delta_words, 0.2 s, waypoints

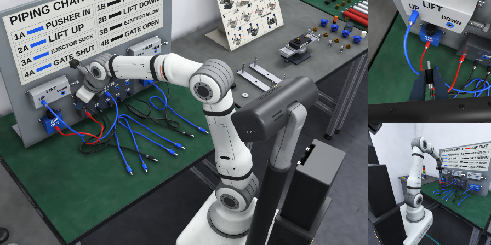R -316 989 1104, -46 87 18, 36 0 93, 13. Base. Camera 1222, 3 69 72, 100 -4 0

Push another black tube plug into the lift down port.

R left 27 down 5 away 25 cw 18 close 13 B500500500
